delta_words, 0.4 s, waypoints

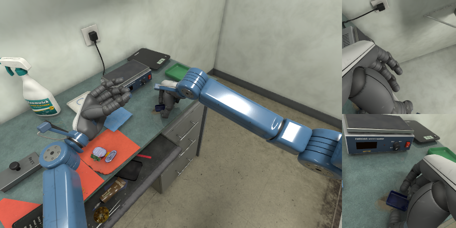R -48 607 612, -33 94 -4, -15 -1 99, 30, tips 23 31 156, 23 102 158, 9 62 106, -14 57 94, -31 56 85. L -163 405 495, 86 -29 41, 40 -11 -91, 50, tips 21 -27 176, 30 -117 178, 6 -79 178, -18 -91 172, -39 -94 156. Camera 611, 0 72 69, 100 0 0

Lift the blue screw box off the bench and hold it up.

R down 2 tipaway 0 close 1t500500500i500500500m500501500r500500500l501500500 L right 0 open 1t500500500i500500499r500500501l500500500
